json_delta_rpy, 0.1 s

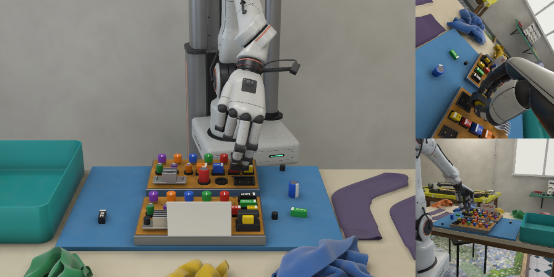R 551 -98 109, -4 -22 -98, 97 -22 1, 26, tips 21 43 177, 34 89 178, 9 90 178, -14 60 80, -31 59 73. Base. Camera 1850 -421 684, -91 17 -37, 19 98 -1

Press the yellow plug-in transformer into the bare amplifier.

{"arm": {"position": {"x": 1.0, "y": 2.0, "z": -8.7}, "grip": 0.08}}
